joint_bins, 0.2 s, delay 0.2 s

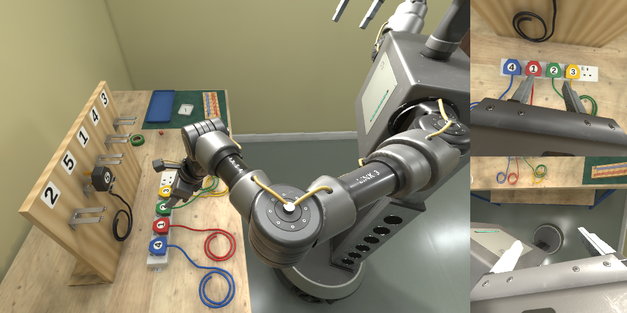R joints 15 137 48 138 -27 55 -8, 252 -183 516, 26 35 -90, 63 -77 -12, 110. L joints 88 50 -88 96 -73 -27 -35, 639 395 161, 50 12 -86, 24 -97 0, 56. Torso joints 796. Camera 365 715 739, 18 -66 -72, -95 -30 3

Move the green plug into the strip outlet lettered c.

129 128 128 128 128 128 128 255 128 128 128 129 127 128 129 129 128
